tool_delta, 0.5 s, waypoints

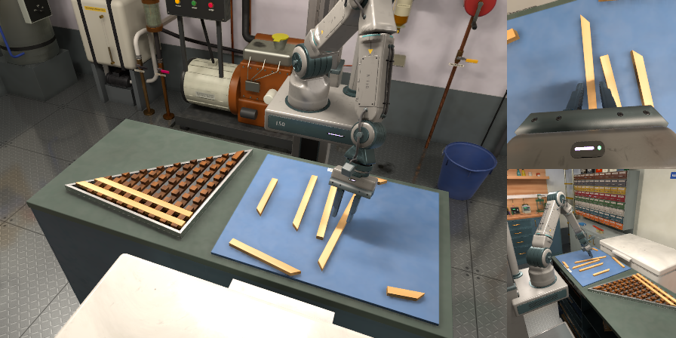R 241 734 706, -21 91 -35, -87 -1 50, 30. Base. Camera 791, 0 63 77, 100 0 0

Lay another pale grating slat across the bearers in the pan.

R490498524500500499500 B500500500
